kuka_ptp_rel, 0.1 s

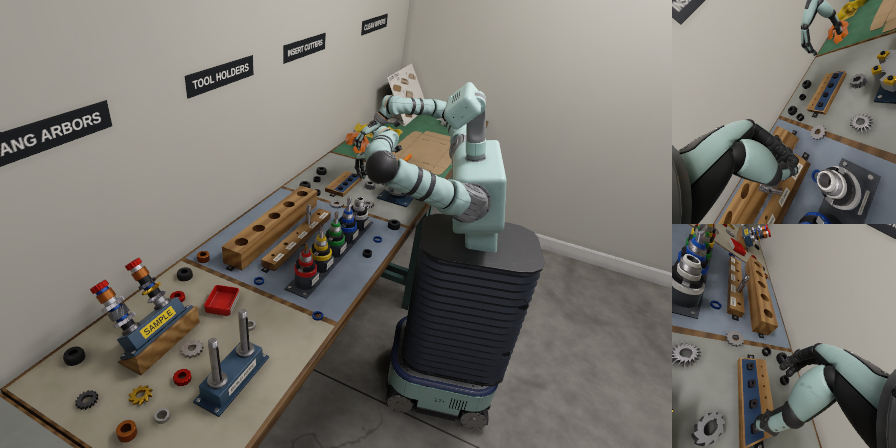R joints 33 98 -8 115 119 -70 24, 480 -344 201, 0 0 -100, 87 49 0, 62, tips 13 2 105, 20 77 105, 6 77 105. L joints 121 52 -83 120 99 -73 87, 446 -17 229, 0 0 -100, -82 58 0, 0, tips 13 -35 104, 20 -42 105, 5 -41 104. Torso joints 183. Base. Camera 254 1501 1002, 15 -82 -55, -97 -22 6

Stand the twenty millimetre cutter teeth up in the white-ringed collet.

R: PTP_REL {A1 3.03, A2 -1.75, A3 -3.05, A4 -0.90, A5 -2.83, A6 -1.01, A7 3.21}
R: GRIP(62.7)
L: PTP_REL {A1 -1.89, A2 0.47, A3 -0.05, A4 -1.73, A5 -0.88, A6 0.94, A7 -2.91}
L: SET_thumb({thumb_x -0.2, thumb_y 2.0, thumb_z 0.4})
L: SET_index({index_x 0.6, index_y -1.0, index_z 0.8})
L: SET_middle({middle_x 0.2, middle_y -2.4, middle_z 0.8})
